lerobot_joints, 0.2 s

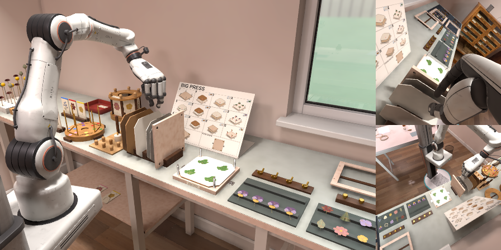R joints 2 19 86 -69 108 79, 591 -150 255, -1 0 -100, -34 -94 0, 4, tips 21 48 176, 22 85 178, 9 62 106, -14 57 94, -30 55 85. Torso joints 477. Base. Camera -528 -626 664, 88 26 -39, 27 -96 -2
{"j1.pos": 2.1, "j2.pos": 19.1, "j3.pos": 86.3, "j4.pos": -69.0, "j5.pos": 107.5, "j6.pos": 78.7, "grip.pos": 3, "thumb_x.pos": 21.3, "thumb_y.pos": 48.2, "thumb_z.pos": 176.4, "index_x.pos": 22.4, "index_y.pos": 85.0, "index_z.pos": 177.9, "middle_x.pos": 9.1, "middle_y.pos": 62.1, "middle_z.pos": 105.6, "ring_x.pos": -13.7, "ring_y.pos": 57.2, "ring_z.pos": 93.9, "little_x.pos": -30.1, "little_y.pos": 55.4, "little_z.pos": 84.7, "t1.pos": 477.3, "forward.pos": 0.0, "left.pos": 0.0, "turn_left.pos": 0.0}

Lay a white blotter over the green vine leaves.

{"j1.pos": 2.3, "j2.pos": 19.0, "j3.pos": 86.4, "j4.pos": -68.8, "j5.pos": 107.3, "j6.pos": 78.6, "grip.pos": 3, "thumb_x.pos": 21.2, "thumb_y.pos": 48.8, "thumb_z.pos": 176.7, "index_x.pos": 22.0, "index_y.pos": 84.3, "index_z.pos": 178.0, "middle_x.pos": 9.0, "middle_y.pos": 62.1, "middle_z.pos": 105.7, "ring_x.pos": -13.8, "ring_y.pos": 57.2, "ring_z.pos": 93.9, "little_x.pos": -30.7, "little_y.pos": 55.6, "little_z.pos": 84.5, "t1.pos": 477.4, "forward.pos": 7.5, "left.pos": 23.7, "turn_left.pos": -0.1}
